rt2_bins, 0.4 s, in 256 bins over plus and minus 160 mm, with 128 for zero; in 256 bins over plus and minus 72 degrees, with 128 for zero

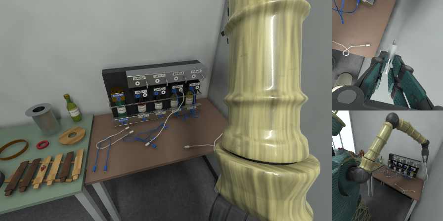R 470 -891 505, -10 -30 -95, -32 -89 31, 14. Base. Head -42 37. Camera 115 -59 762, 59 -53 -60, -67 -74 0

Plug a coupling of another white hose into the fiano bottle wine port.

0 144 95 68 121 127 124 255 128 128 128 128 128
